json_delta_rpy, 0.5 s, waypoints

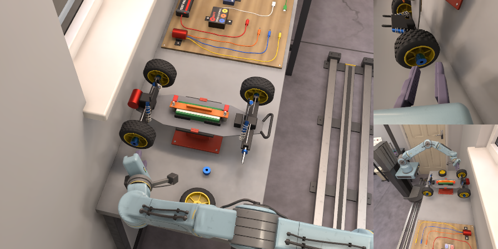R 767 -142 122, 21 -90 -39, -40 28 -87, 28. Base. Camera 473 459 1301, 14 -54 -83, -97 -23 -2

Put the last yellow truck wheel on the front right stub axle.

{"arm": {"position": {"x": -69.4, "y": 10.0, "z": -1.6}, "rotation": {"roll": 16.5, "pitch": 28.6, "yaw": 26.7}}, "base": {"forward": -0.1, "left": -0.1, "turn_left": 0.0}}
